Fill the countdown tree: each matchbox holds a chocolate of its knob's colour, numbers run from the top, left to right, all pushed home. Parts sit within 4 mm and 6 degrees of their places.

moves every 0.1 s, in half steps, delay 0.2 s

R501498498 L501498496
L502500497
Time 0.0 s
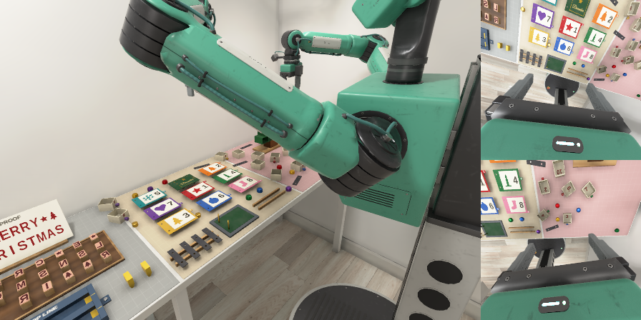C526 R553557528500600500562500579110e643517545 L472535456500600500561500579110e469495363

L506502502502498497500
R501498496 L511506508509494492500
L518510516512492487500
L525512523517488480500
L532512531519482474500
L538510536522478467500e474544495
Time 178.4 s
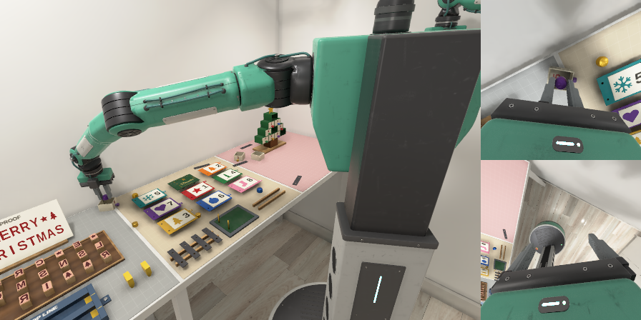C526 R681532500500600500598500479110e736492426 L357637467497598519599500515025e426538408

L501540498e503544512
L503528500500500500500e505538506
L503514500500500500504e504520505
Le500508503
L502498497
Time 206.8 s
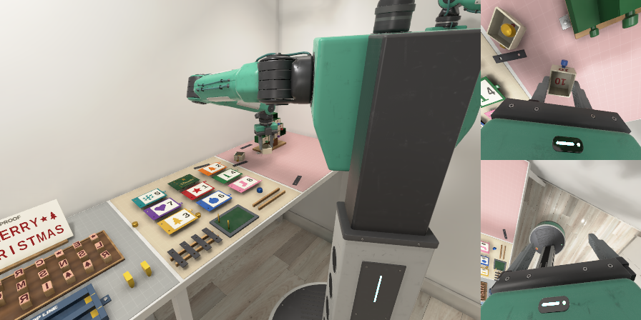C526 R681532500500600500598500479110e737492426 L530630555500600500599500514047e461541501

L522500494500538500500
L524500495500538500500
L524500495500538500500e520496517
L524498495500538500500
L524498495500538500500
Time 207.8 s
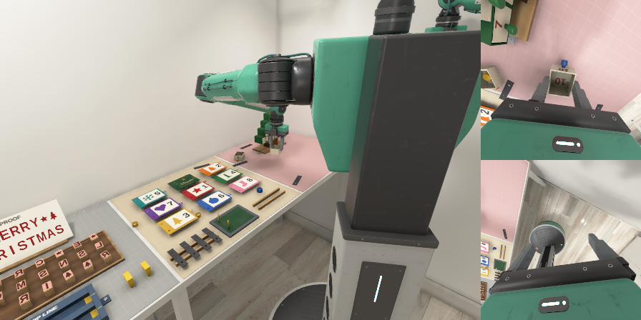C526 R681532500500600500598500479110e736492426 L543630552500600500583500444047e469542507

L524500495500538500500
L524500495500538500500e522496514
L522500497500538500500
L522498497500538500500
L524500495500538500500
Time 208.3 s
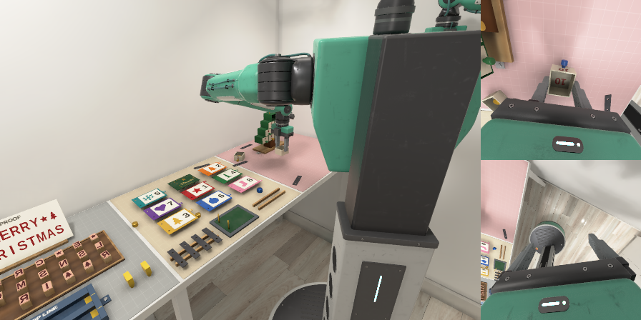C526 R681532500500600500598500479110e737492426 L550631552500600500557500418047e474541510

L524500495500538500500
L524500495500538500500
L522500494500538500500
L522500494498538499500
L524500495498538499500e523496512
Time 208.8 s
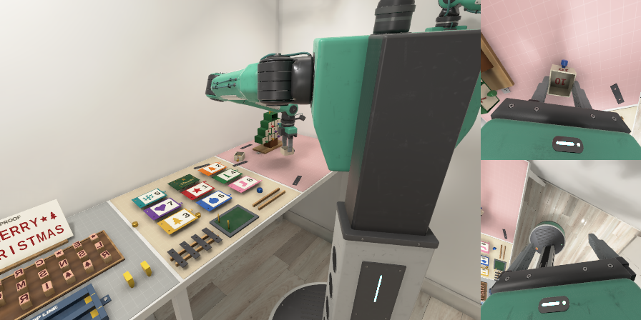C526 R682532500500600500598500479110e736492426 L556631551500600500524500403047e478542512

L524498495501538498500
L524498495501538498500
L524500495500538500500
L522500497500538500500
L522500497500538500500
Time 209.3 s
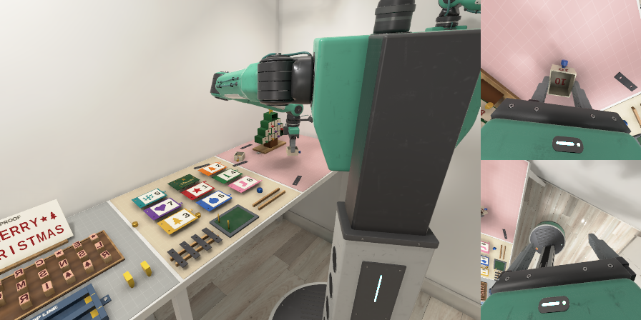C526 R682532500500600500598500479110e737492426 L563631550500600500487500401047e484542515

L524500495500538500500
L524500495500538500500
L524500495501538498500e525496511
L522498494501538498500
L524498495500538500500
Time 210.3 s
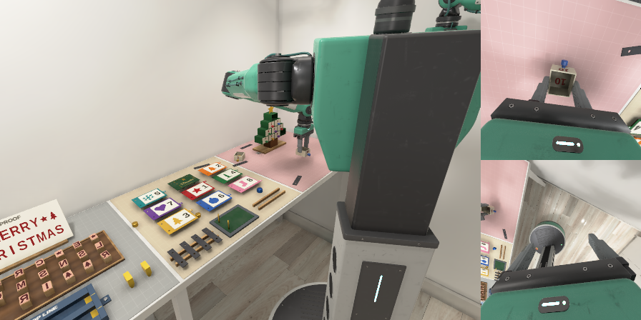C526 R682532500500600500598500479110e736492426 L576632548500600500424500435047e495542519

L524500495501538498500
L522500497500538500500e527498507
L520500497500534500500e527496507
L515498496500526500500
L508500496500518500500
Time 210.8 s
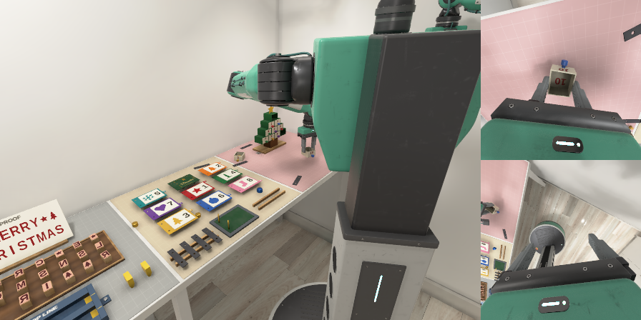C526 R682532500500600500598500479110e736492426 L582633547500600500407500463047e499542520

L502498497
hold
L498498499500500500500
hold
L498502499
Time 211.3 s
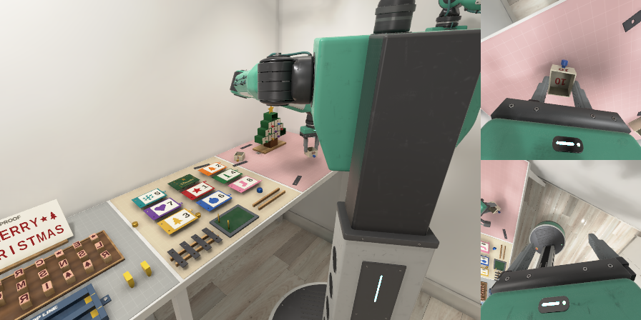C526 R682532500500600500598500479110e737492426 L585633547500600500403500477047e502542521

L498514499
L497528500
L497536500
L498536499
L498528499
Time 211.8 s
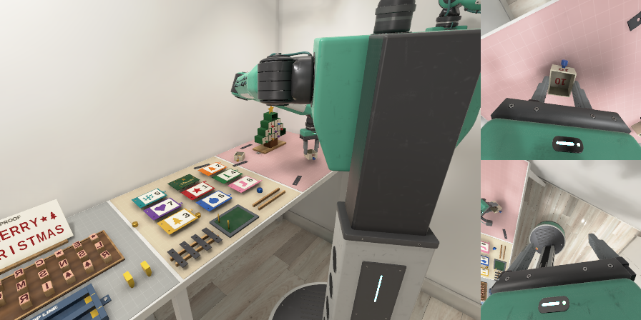C526 R682532500500600500598500479110e737492426 L585637547500600500403500477047e503544521

L498516499
L500508497
hold
hold
hold
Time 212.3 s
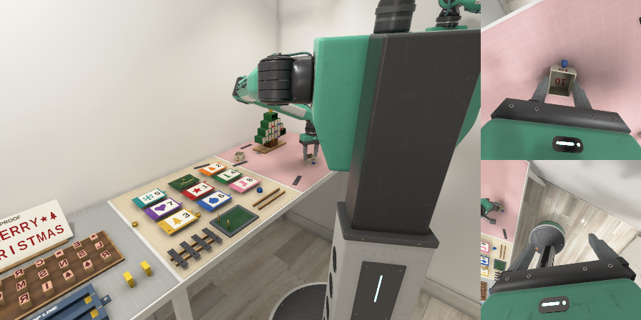C526 R682532500500600500598500479110e737492426 L585642547500600500403500477047e504548520

L498498499
hold
hold
hold
L498498499500500500513
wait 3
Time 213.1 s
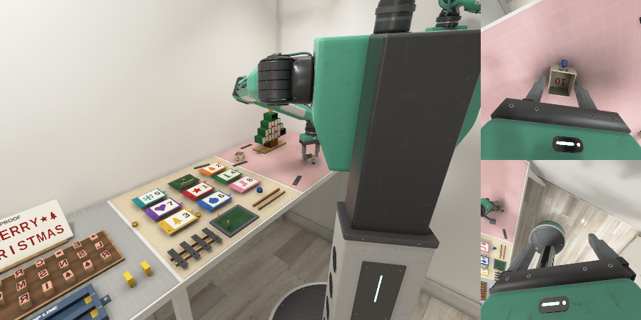C526 R682532500500600500598500479110e737492426 L585642547500600500403500477060e504548520

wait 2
L500486497
L498470496
L492450491
L480442483500496500484
L458460462500484500500
L437486441500474500500e431484482
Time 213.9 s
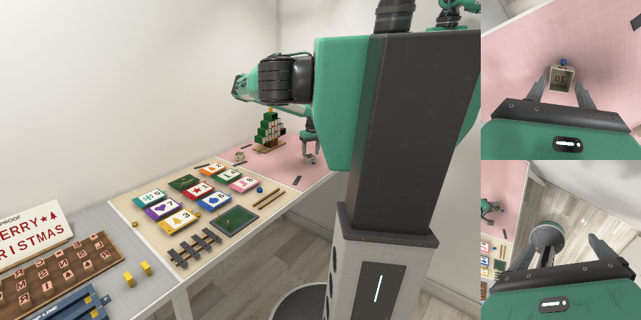C526 R682532500500600500598500479110e737492426 L584635546500600500403500476060e500543520

L425500433500468500500
L423504429500468500500
L423506426500468500500
L423504429500468500500
L423504429500468500500e426496458
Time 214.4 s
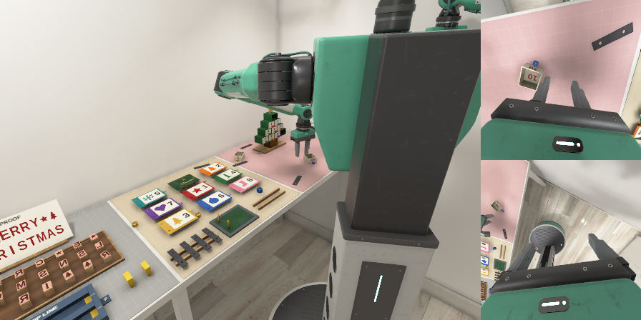C526 R682532500500600500598500479110e737492426 L566632530500600501412500452044e479541512

L423506429498466499500
L423504429497466500500
L425504427499468502500
L425504427500468500500
L425506427500468500500
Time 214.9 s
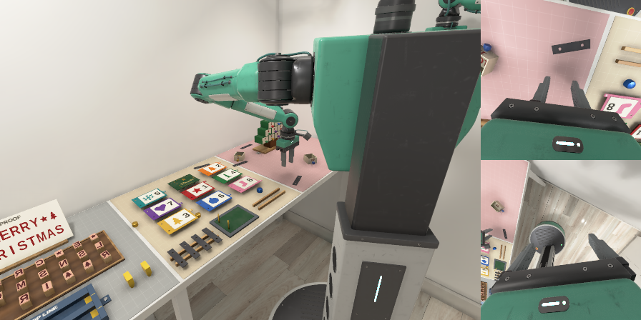C526 R682532500500600500598500479110e737492426 L547634513500600500429500429044e462541502

L423504429500468500500
L423504429500468500500
L427504431499468502500
L433504436499470502500
L450502450500478500500
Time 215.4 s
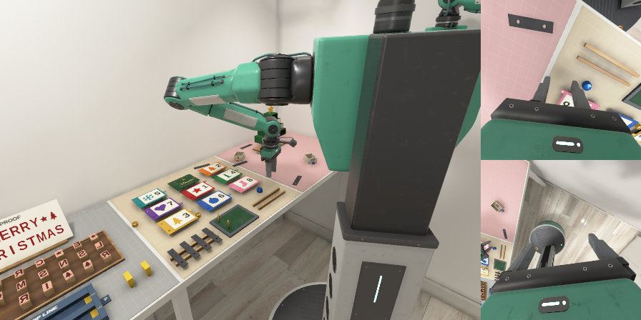C526 R681532500500600500598500479110e737492426 L524635492501600501457501410044e439540476

L468502466500488500500
L485500484500494500500
hold
L500498500
hold
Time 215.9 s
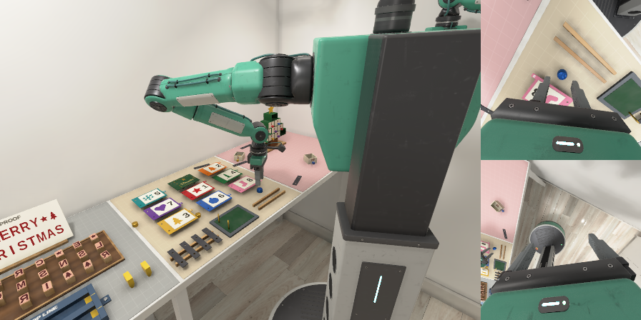C526 R681532500500600500598500479110e736492426 L514636482501600500471500404044e433537465

L500500497
L499512494499500502500
L500526493
L501536496e514512525
L500540497
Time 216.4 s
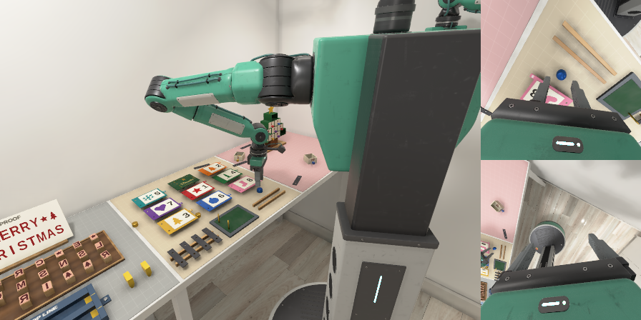C526 R681532500500600500598500479110e736492426 L514639482500600500471500404044e434539467

L498532499
L500522497
hold
hold
hold
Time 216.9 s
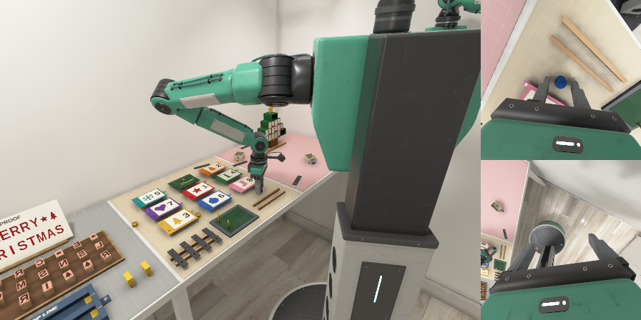C526 R681532500500600500598500479110e736492426 L514647481500600500471499404044e437541471

L501498498500500500479
hold
hold
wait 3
L498484499
L500464500
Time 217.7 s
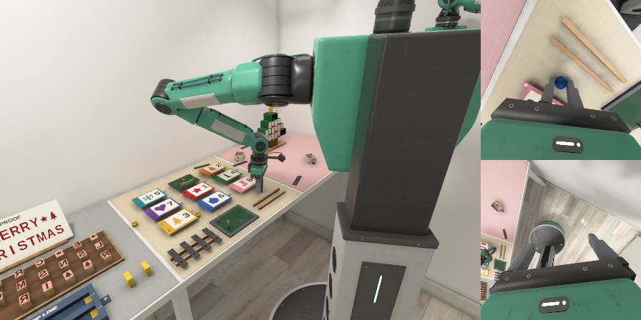C526 R681532500500600500598500479110e736492426 L514647481500600499471499404025e437541471

L505440504
L515426511501500498500
L536444532501494498500
L558474553500488500500
L572494568499484502500e562518598
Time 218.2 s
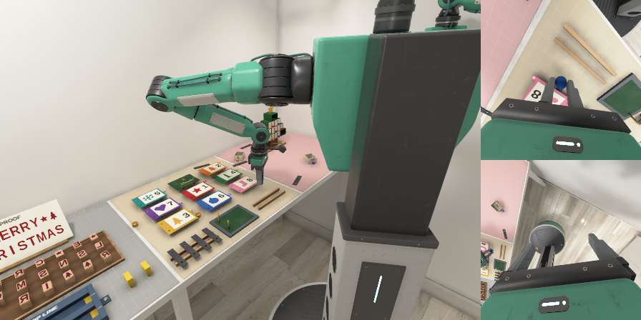C526 R681532500500600500598500479110e736492426 L516635483500600500471500404025e434537467

L577500571500482500500
L578502570500482500500
L577502567500484500500
L576502568503484500500
L575504570503484500500e576514566
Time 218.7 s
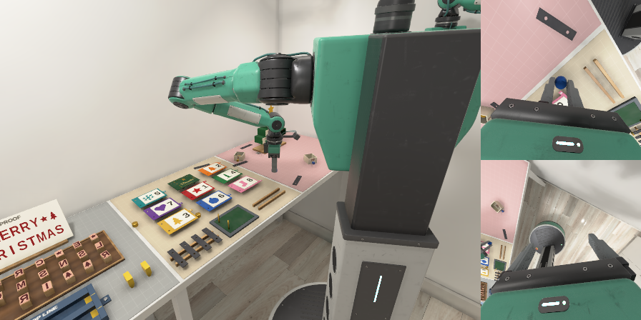C526 R681532500500600500598500479110e737492426 L537632502500600499487499401025e453543493

L577504571501482498500
L577502571500482500500
L575500570500484500500
L575500570501484498500
L575502570501484498500e582510540
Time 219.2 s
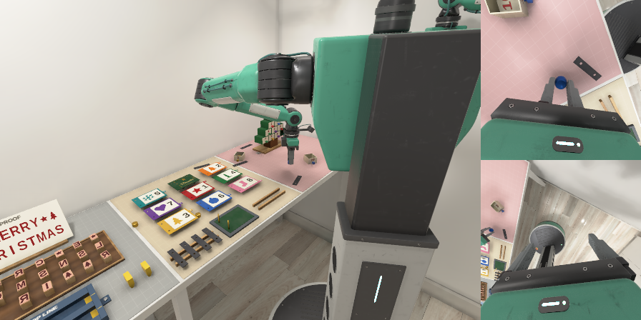C526 R682532500500600500598500479110e736492426 L556633520500600500501500400025e469546506

L575502570503484500500
L573502569503484500500
L568502563500484500500
L550500547500488500500
L531500528501492498500
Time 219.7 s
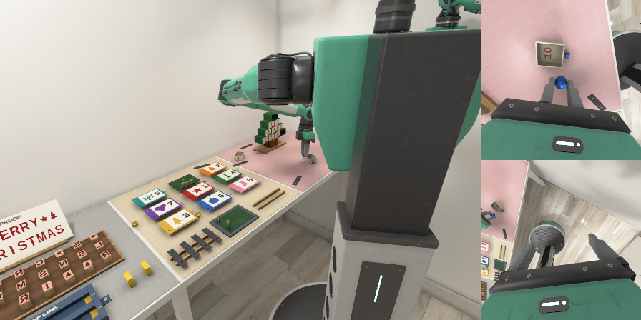C526 R682532500500600500598500479110e737492426 L579634541500600500518500402025e495550517

L513500512
hold
L496498499
hold
hold
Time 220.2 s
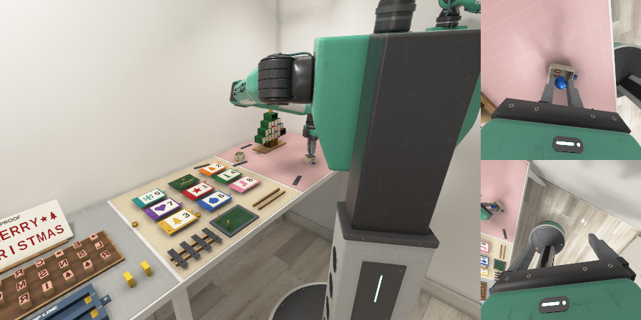C526 R682532500500600500598500479110e737492426 L585634547500600500523500403025e500551518

hold
L497510498502500501500
L495526496
L497540498
L498544499e514520498
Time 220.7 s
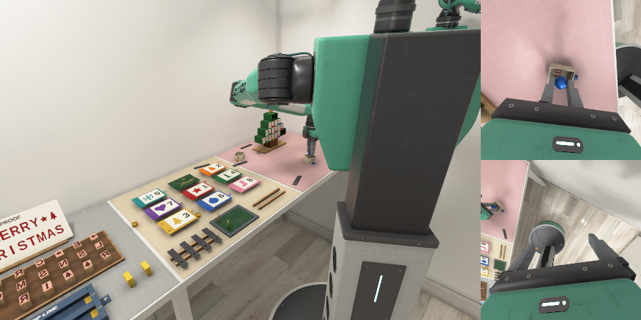C526 R682532500500600500598500479110e737492426 L585637547500600500523500403025e500552518

L500534497e513512499
L500522497500500500504
hold
hold
hold
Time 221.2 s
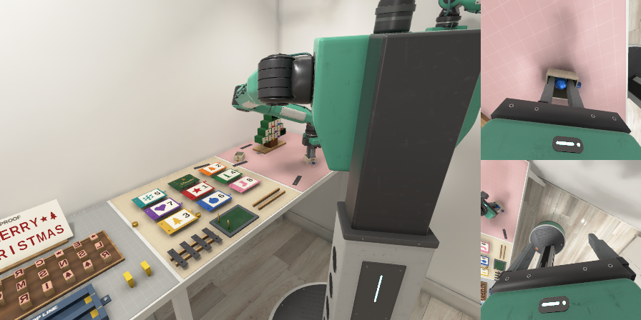C526 R682532500500600500598500479110e737492426 L585645547500600500523500403029e503556518

hold
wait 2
L497484498
L497464498
L496438499
L487426501500498500537
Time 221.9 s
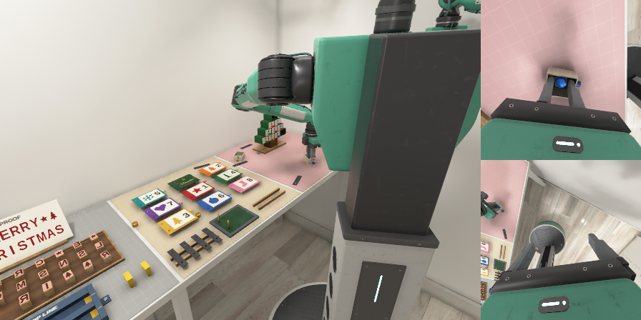C526 R682532500500600500598500479110e737492426 L585643547500600500523500403029e502555518

L458444506500488497500
L427474508500478493500e429480482
L406494513503470492500
L398500514503468492500
L396504513503466492500
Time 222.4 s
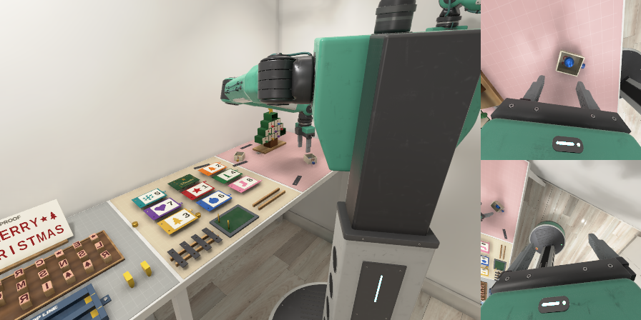C526 R682532500500600500598500479110e737492426 L574630549503600501534500406066e491548516

L398504514505466494500
L398504514504466495500e428490457
L397504516504466495500e433488456
L397504516505466494500e435494450
L395504515506468495500e439494448
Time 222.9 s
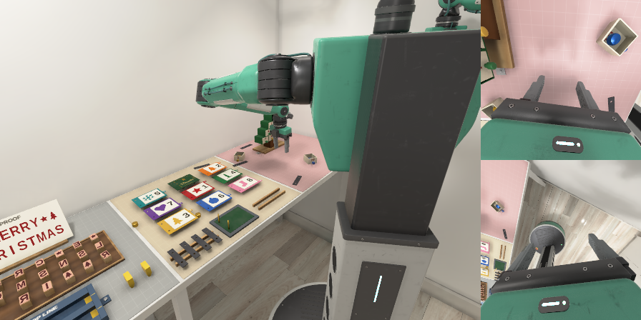C526 R682532500500600500598500479110e737492426 L543632554508599507565500424066e464546502

L395504515506468495500e447488454
L397504516506466495500
L397502516508466496500
L397502516507466498500
L399504515507468498500
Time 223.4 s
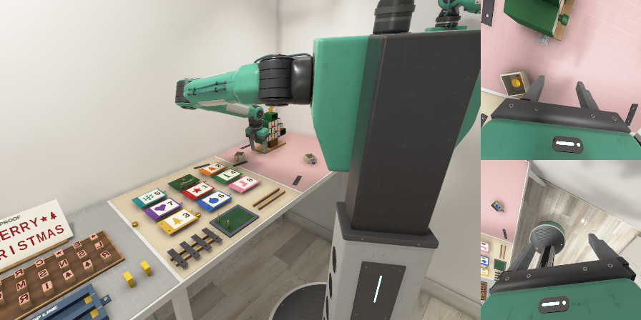C526 R681532500500600500598500479110e737492426 L517633558510598515584499445066e451543491

L406504513507470498500
L428500509506476499500
L455500507503486500500
L480498503503494500500
hold
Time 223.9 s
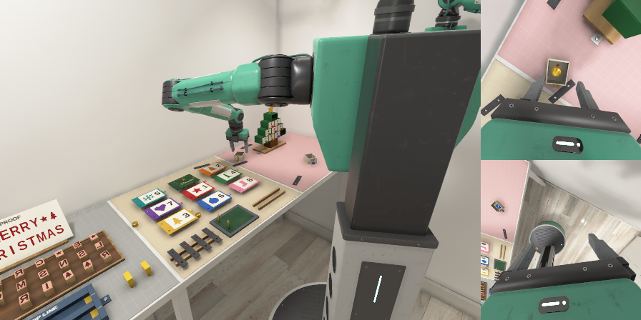C526 R681532500500600500598500479110e736492426 L493635562508597522595500470066e441542479

L501498498
L501498498
L500500497
L502510494500498500500
L504522491499498502500e509504512
L503534492
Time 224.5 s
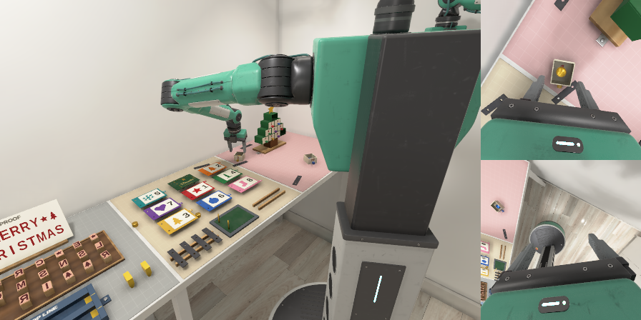C526 R681532500500600500598500479110e736492426 L492636562507597523596500471066e441542478

L500540497
L500534497
L501520498
hold
L500500497
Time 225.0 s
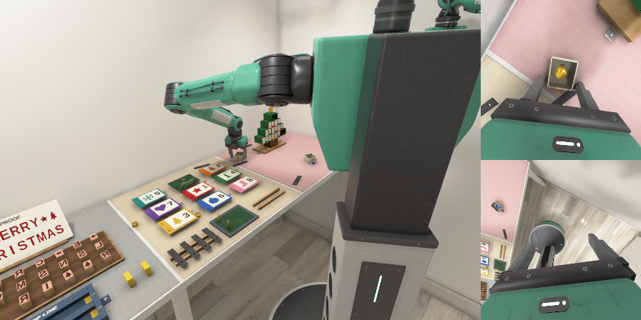C526 R681532500500600500598500479110e737492426 L492644562507597523596500472066e443544481

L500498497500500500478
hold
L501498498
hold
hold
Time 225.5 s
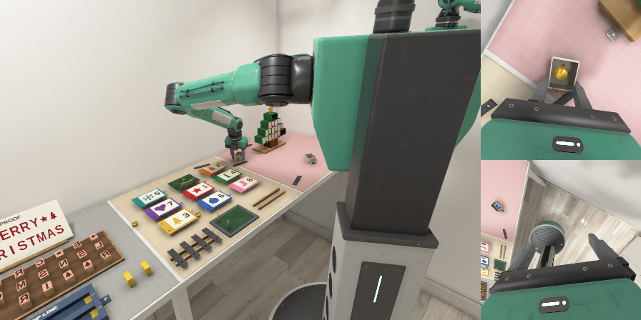C526 R681532500500600500598500479110e737492426 L492645562507597523596500472047e444545481

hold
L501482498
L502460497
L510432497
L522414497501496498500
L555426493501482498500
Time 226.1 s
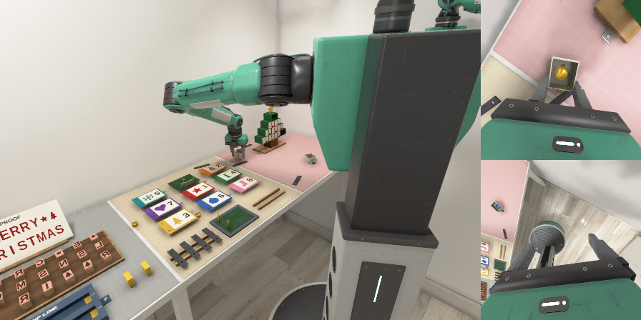C526 R681532500500600500598500479110e737492426 L493637562507597523596500472047e442542479

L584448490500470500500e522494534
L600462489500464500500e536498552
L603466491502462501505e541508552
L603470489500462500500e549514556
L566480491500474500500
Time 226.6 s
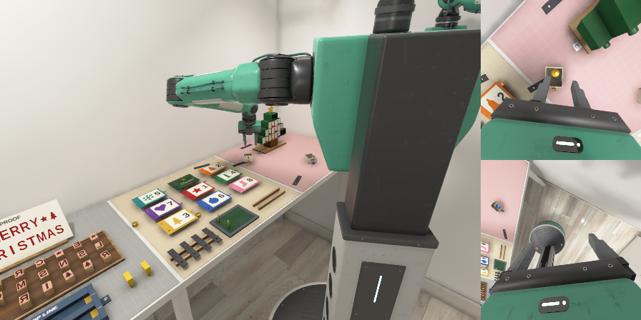C526 R681532500500600500598500479110e736492426 L515623559500597524600500498043e447541487

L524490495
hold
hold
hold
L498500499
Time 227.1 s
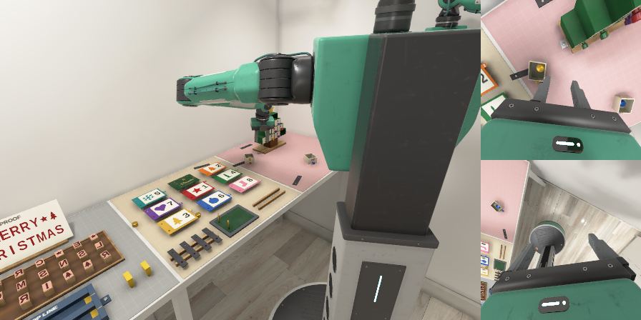C526 R681532500500600500598500479110e737492426 L523620558498597524600500509043e451541492

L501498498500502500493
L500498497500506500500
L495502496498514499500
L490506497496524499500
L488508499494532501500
